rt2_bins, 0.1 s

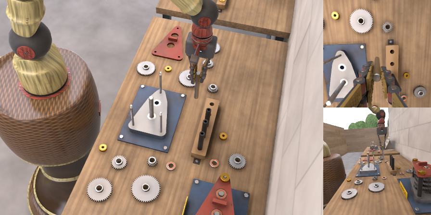R 566 -45 1026, 1 0 -100, 94 -34 1, 14. Camera 385 -898 2018, 4 59 -80, 100 -6 0

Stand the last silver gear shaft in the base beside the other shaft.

0 109 129 129 128 128 128 255
